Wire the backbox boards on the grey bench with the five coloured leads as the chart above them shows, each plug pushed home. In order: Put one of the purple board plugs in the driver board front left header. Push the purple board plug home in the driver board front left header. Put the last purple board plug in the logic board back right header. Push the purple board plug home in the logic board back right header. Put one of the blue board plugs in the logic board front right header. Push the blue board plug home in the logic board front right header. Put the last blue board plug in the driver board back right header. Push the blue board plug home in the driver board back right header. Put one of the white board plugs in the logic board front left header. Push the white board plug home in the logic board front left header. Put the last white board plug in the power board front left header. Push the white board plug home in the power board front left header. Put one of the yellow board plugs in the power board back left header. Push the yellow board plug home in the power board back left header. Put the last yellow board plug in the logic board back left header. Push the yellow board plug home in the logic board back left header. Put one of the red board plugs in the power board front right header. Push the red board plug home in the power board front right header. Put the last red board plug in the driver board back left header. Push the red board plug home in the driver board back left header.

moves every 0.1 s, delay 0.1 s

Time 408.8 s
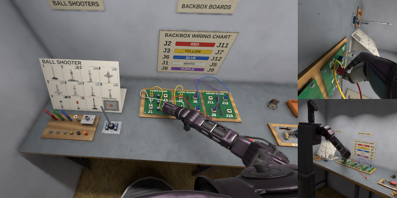C554 R521663360504556582400498507000t511533604i513551606m505536563r492534555l482533550e578609276

Rt503499500i502489497
Ri502488497
Rt503498500i502487497
R503509500
R501504500t503499500i503486496
R499501501
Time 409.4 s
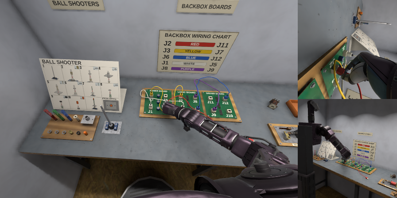C554 R521662360505557582400498507000t513531604i513551606m505536562r492534556l482533550e578609276

R497499501i502486495
R497499501i502487495
Rt500502500
Rt500503500
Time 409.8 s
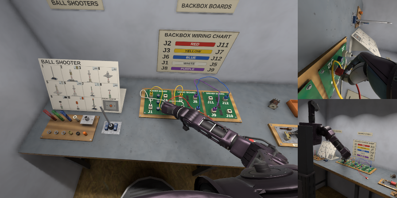C554 R519662359505558581400500507000t514528605i514546605m505536562r492534556l482533550e577609275

hold
R501500499t500503500
Rt500503499i501491497
Rt500496500i500499498
R501499499t500489499i499506498
R500498497t500488499i499509498
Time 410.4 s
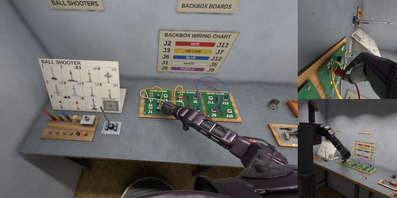C554 R519662359506558581400500507001t513528605i514547604m505536562r492534556l482533550e577609275

R499493489t499492499i499510499
R497487481t499497500i499508502
R497477477500503500500i500506502
R497468478500507500500i500503502
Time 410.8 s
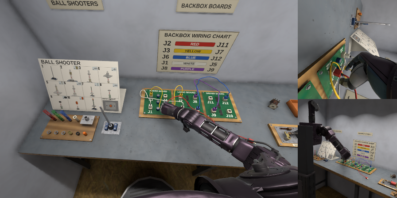C554 R519659356506558581400500507015t513518604i513557604m505536562r492534556l482533550e578610271

R501461481500512500500t500501500e492516464
R507459485500516500500e487517466
R519468492500519500500e487514471
R530480498500520500500e489510476
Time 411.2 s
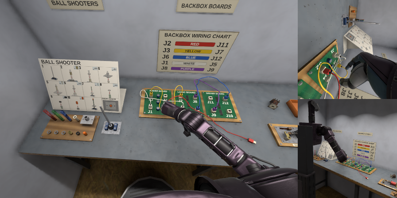C554 R521643348520559579403500524016t512519604i513560606m505536562r492534556l482533550e575616255

R539492502500520500500
R542498504500520500500
R544500503500520500500
R544501501500520500500
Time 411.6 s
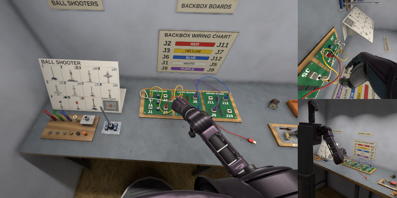C554 R538640348540559570413499550016t512519604i513560606m505536562r492534556l482533550e572618248

R544502499500520500500
R544502498500521500500
R543502496500520500500
R544501494500520500500
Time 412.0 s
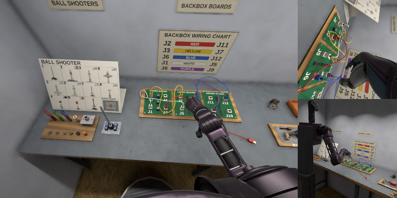C554 R556640346557560556430499572016t512519604i513560606m505536562r492534556l482533550e569620243

R544501492500520500500
R543501490500520500500
R542501488500520500500
R542501487500520500500
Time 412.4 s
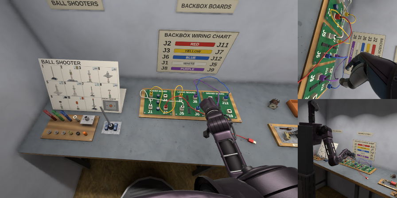C554 R573641343568560541449498586016t512519604i513560606m505536562r492534556l482533550e566621240

R541501486499520500500
R540501484499520500500
R538501483500520500500e486506501
R538501481500520500500
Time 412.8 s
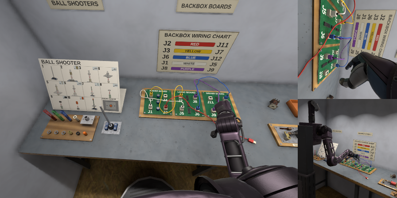C554 R592641335577561518478499597016t512519604i513560606m505536562r492534556l482533550e561624239

R536501480500520500500
R535501479499520499500
R533502478499520500500
R531503477499520500500
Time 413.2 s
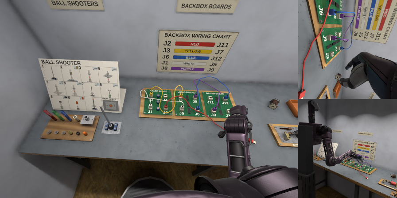C554 R605642327579561499502499600016t512519604i513560606m505536562r492534556l482533550e558625240

R529507477500520500500
R526513480500519500500
R521522485500517500500
R515527490499514500500
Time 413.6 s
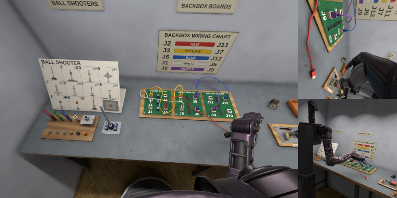C554 R617645317575562478529499596016t512519604i513560606m505536562r492534556l482533550e555626243

R509529494499511500500
R506525497500508500500e499501509
R503516498500505499500e503499505
hold
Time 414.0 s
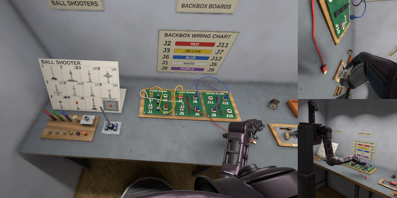C554 R622656314570562465544500590016t512519604i513560606m505536562r492534556l482533550e552627248

R499501500500501500500
hold
hold
R500508500
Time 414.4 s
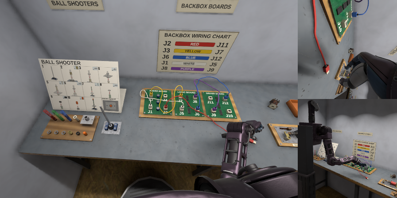C554 R623658313570562464546500589016t512519604i513560606m505536562r492534556l482533550e553627248

R501516500500501500500
R502522500500502500500
R502523500500502500500
R502523500500502500500
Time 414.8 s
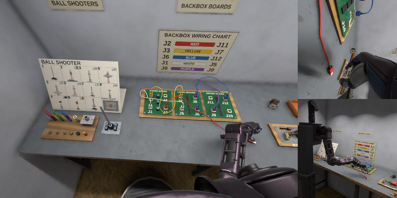C554 R623663313569562463547500588016t512519604i513560606m505536562r492534556l482533550e552627250

R503521499500502500500
R503517499
R503513499
R502509498
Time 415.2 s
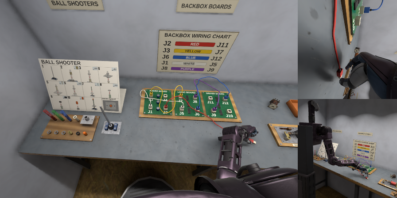C554 R625672313568562461550500587016t512519604i513560606m505536562r492534556l482533550e552627253

R502507498
R501504498
R500502499
hold
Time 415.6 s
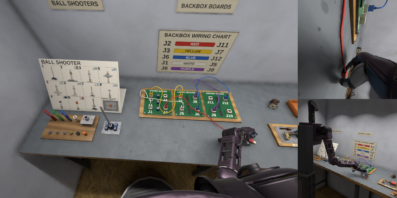C554 R626675312568562461550500587016t512519604i513560606m505536562r492534556l482533550e552627254

hold
hold
Rt500505500i500494500
hold
Ri500494500
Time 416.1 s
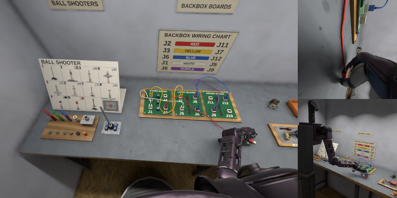C554 R626675312568562461550500587011t512522604i513556606m505536562r492534556l482533550e552627254

Rt500504500i500494500
Ri500494500
Rt500504500i500493500
Rt501504499i501494498
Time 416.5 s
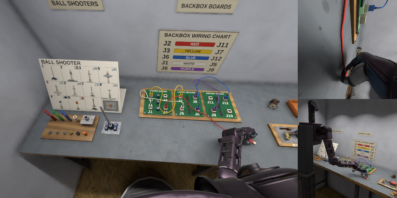C554 R626675312568562461549500587007t512524605i513552606m505536562r492534556l482533550e552627254

Rt501513496i502486494m500500498r500500498l501500499
Rt502521492i504480490m500500497l501500498
Rt502523491i504480490r500500497
R499496500t502523491i504479491m500500497l501500498
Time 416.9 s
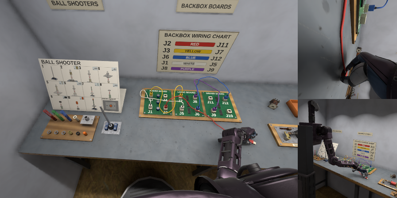C554 R626675312568562461550500587004t513526604i513549605m505536560r492534553l482533548e552627254

R499490500r500500498l500500498
R498481501m500500497r500500498l500500498
R496472502i504478490r500500498l500500498
R495467502
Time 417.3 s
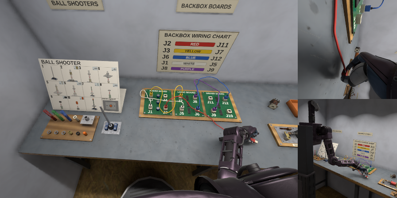C554 R625669313568562461549500587004t512526604i513550606m505537557r492534551l482533546e552627252

R495469502t503521492m500500497r500500498l500501498
R497478501
R498490501
R499497500t504521492m500501498r500501498l500501499
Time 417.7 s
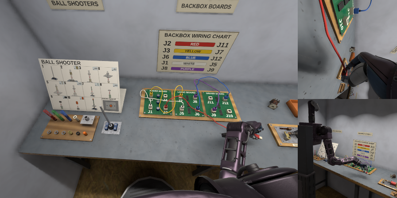C554 R624660313568562461549500587004t512527604i514550606m505537554r492534549l482534544e552627251

hold
hold
R499489500502502501500
R499476500505504502500
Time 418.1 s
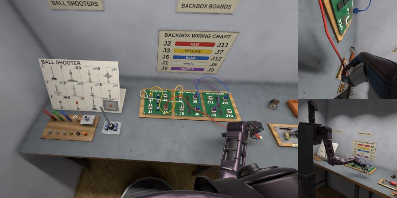C554 R624659313568562461550500587005t512526604i514550606m505538553r492535548l482535543e552627251

R498464502509506504500r500501499
R496459505512507506500
R493463511514509507500
R490471516515510507500
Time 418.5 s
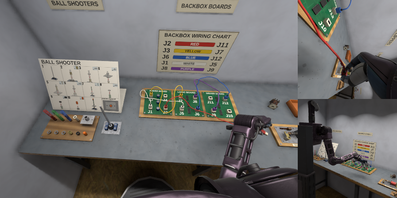C554 R623646315561571465557492582005t512526604i514550606m505538553r492535547l482535543e552627253

R486479520515510507500
R485483522515509507500
R484486523515509508500t505522492r499501500
R484488523515510508500
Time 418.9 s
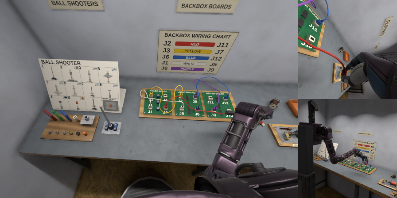C554 R617638324547585475570482569005t513526604i514550606m505538553r492536547l482535543e547627265

R484489524515510507500
R484491525515510507500
R484492525515509507500e488494523
R484492525516509508500
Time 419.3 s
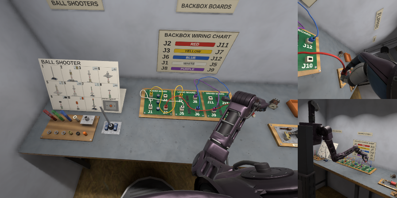C554 R612634333537592486579477556005t514526604i514550606m505538553r491536547l482535543e542625273

R485494526516509508500
R485495525515510508500
R485497526515510507500
R485499526515509507500
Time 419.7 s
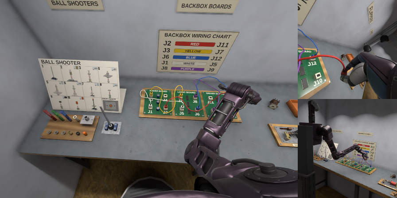C554 R606632344526597502588475540005t514526604i514550606m505538553r491536547l482535543e537622282

R485500526516509507500
R486501525516509508500
R486502525515510508500
R486504526515510507500
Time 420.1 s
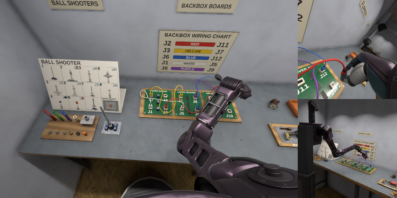C554 R600633355517596521595478523005t514526604i514550606m505538553r491536547l482535543e531618289

R487505526515509507500
R487506525515509507500
R488507524515509508500e499494507
R488510524516510508500e503497504
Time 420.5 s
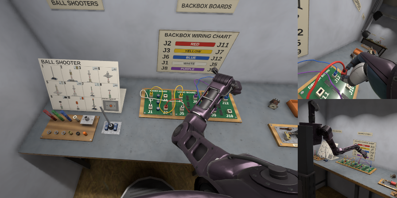C554 R595636368511591540599486504005t514526604i514550606m505538553r491536547l482535543e526614295

R490517521515509507500e503499502
R491522517514509507500e500498503
R493526511512507506500
R496529506510506505500
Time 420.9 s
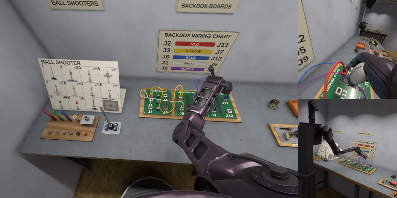C554 R591644376509582556599496490005t514526604i514550606m505538553r491536547l482535543e527613296

R498530501507504503500
R499528499505503502500
R500526498504503502500
R499523498504503502500
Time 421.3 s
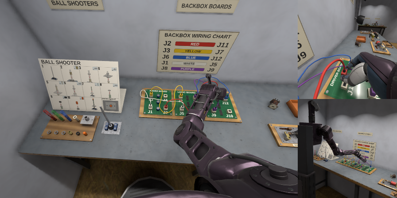C554 R591654377509578562599500486005t514526604i514550606m505538553r491536547l482535543e528614295

R499515499t501522491i503476489
R499506499
hold
hold
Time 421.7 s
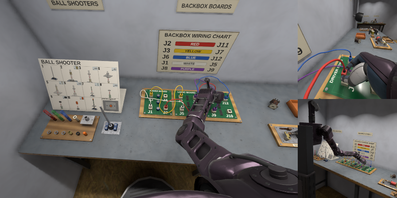C554 R591660377509577563599502484004t512527604i515550606m505538553r491536547l482535543e530614295

hold
hold
R500500499
R500502498499500501500
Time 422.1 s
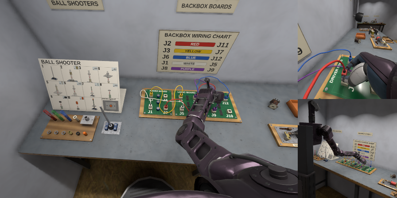C554 R591660377509577563599502484004t511527604i515550606m505538553r491536547l482535543e530614295

R500503498498499501500
R500504498
R500504499
R499504499
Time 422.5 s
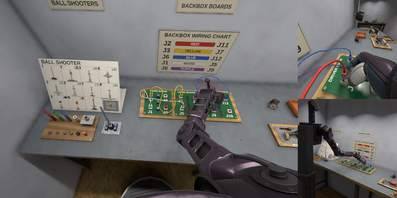C554 R592661376508578562599502484004t511527604i515550606m505538553r491536547l482535543e531614295

R499503499
R499503499500498500500
R500503499500497500500
R499503499501502500500
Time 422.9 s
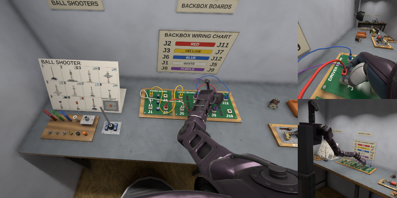C554 R592663377506578562599502487004t511527604i515550606m505538553r491536547l482535543e532614295

R498503499501506500500
R498503499500501500500
R499503499500496500500
R499504498500500500500
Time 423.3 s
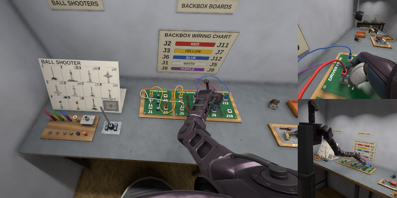C554 R592663377507578562599502485004t512527604i515550606m505538553r491536547l482535543e532614295

R498505499500505500500
R498506500500502500500
R499506499500496500500
R499507498500497500500
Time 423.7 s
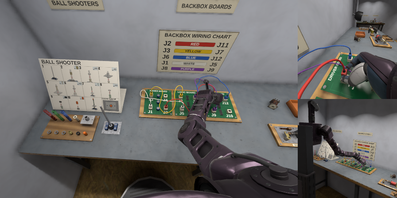C554 R592664377509578562599502483004t512527604i515550606m505538553r491536547l482535543e532613296

R499498501500502500500
hold
hold
R499499499
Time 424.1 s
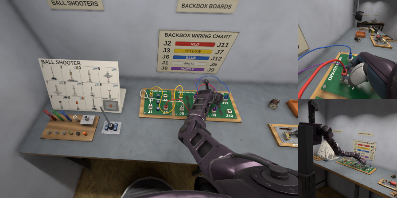C554 R591664377509579561599502483004t511527604i515550606m505538553r491536547l482535543e532613296

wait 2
Rt503520493i502478490
Rt503511496i501488495m500499504r500499503l500500501
Rt502500500i499502499m500500505r501497505l501498505
Rt501495500i498507499m500498507r501498507l501498506
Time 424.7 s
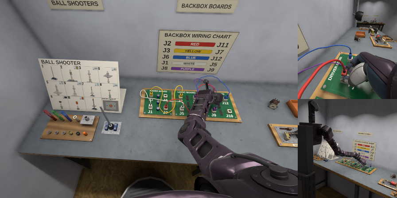C554 R591664377509579561598502483005t512526604i515550606m505537555r491535548l482535544e532613296

Rt501495501i498507500m500499506r500499505
Rt501495501i498506500m500500505r500500503l500500504
Rt500498500i499502500m500500502l500500503
Rm500501501r500500501
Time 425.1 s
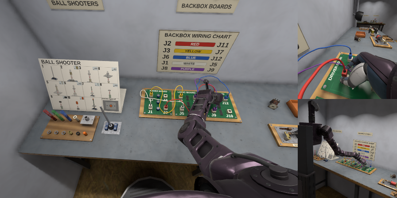C554 R591664377509578561599502483014t513521605i513558605m505536562r492534555l482533550e532613296

R500498499i500499500
R499493498501498500500
R499488497501497499500
R499486498500495499500
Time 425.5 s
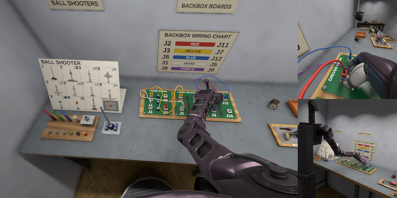C554 R591662376508578562599502485014t513521604i513558605m505537562r492534555l482533551e531614295

R499487499500495499500l500500499
R500492499
hold
hold
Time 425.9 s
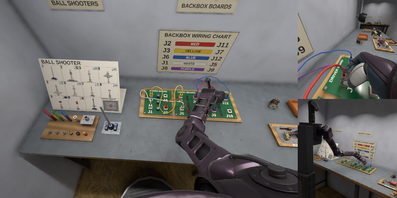C554 R591659376506578562599501489014t513521604i513558605m505537562r492534555l482533551e530615294

hold
R499498500500499499500t500503500i500496500
Rt500510500i500495500
Rt500505500i500495500
R499500499t500504500i501495500
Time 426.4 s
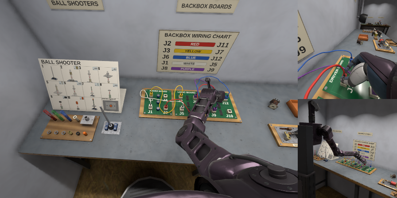C554 R591658376506578562600500490006t513526604i513554605m505537562r492534555l482533551e530615294

Rt500503500i501495500
Rt500503499i500496499l500500499
R499500499t501511497i501490497m500500498r500500498l500500498
R499501499t500503499i500496499m500500499r500501500l500500499
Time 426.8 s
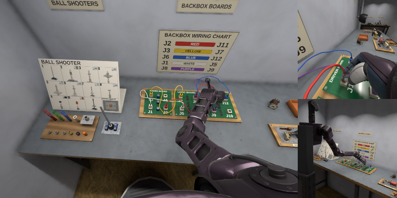C554 R591658376506578562600500490000t513530604i513548605m505537562r492534555l482533550e530615294

R500501499t501509497i502491497m500500498r500500499l500500499
R500502499t502516493i503484492m500500497r500500498l500500498
R499504500t502519492i504481491l501500498
R498507500t501515494i502485493m500500497r500500498l501500498
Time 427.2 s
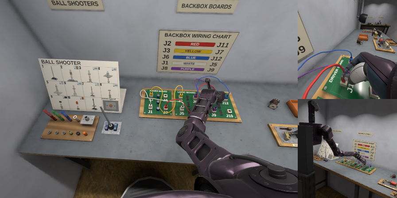C554 R592659377506578562600500490000t514533603i515546605m505537559r492534553l482533548e530615294

R497509500t500509497i501490496m500500497r500500498l500500498
R497512500t500504499i501495499r500500498
R497514500m500500499r500501499l500501499
R497515501m500500501l500501500
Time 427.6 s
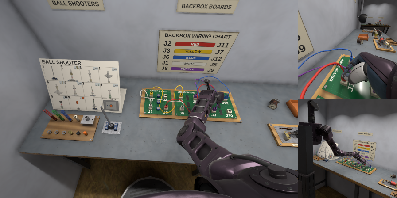C554 R592660377507577563600500490000t515533603i514545604m505537556r492534551l482533546e531615295

R496517501
R495519501m500500502r500500501l500500501
R495520502
R495519502
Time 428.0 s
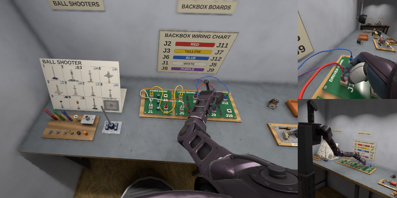C553 R592661379508576564599499490000t516532604i515545604m505537558r492534552l482534546e533615297

R496513501
R498508501
R499505500
R500502500
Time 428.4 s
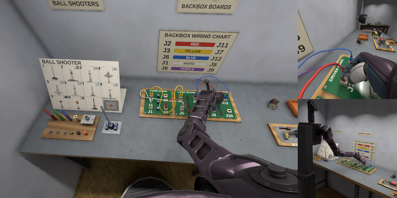C554 R592660377507577563600499490000t515532604i515545605m505537558r492534552l482534547e531615295

hold
Ri500496498
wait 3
R498503500t499505499
R497504501
R497508501
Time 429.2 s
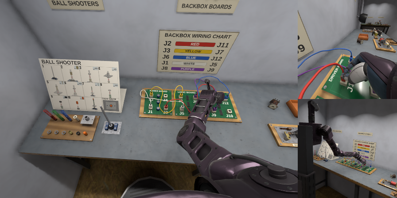C554 R592660377506578562600500490000t515532604i514545604m506537558r492534552l482534547e531615294

R496512501
R496516501i501495499
R495519502
R495520502
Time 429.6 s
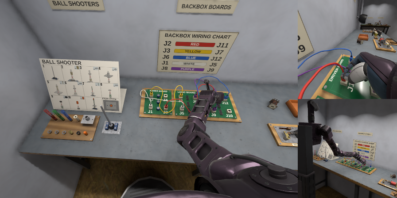C554 R592661378507577563600499490000t515533604i514545604m506537558r492534552l482534547e532615296

hold
hold
R496520501
R497521500m500500499r500500499
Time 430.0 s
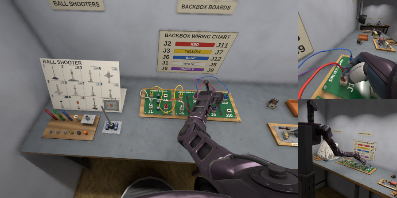C553 R592661379508576564599499490000t516533604i515544604m506537558r492534552l482534547e533615297

Rl500500499
Rt498505498
R495516501497500502500t499508497i500496498m500500498r499501499
Rt499507498i500497499r500501498l500500499
